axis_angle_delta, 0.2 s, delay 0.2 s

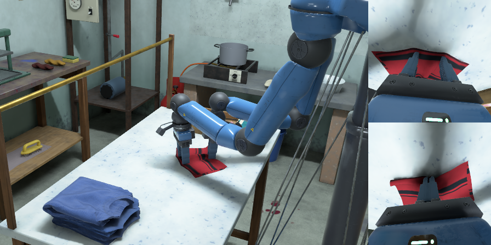R 400 -32 15, 4 4 -100, -62 79 0, 2. L 493 30 15, -8 -6 -99, 61 -79 0, 53. Base. Camera -20 1340 759, 34 -86 -39, -92 -39 5

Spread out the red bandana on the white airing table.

right position: 0.0 0.0 -0.1; rotation: -0.65 0.76 -0.05 0.2; gripper: 0.0
left position: 0.2 -0.3 -0.4; rotation: -0.16 -0.62 -0.77 0.1; gripper: 5.8
base: 0.0 0.0 0.0
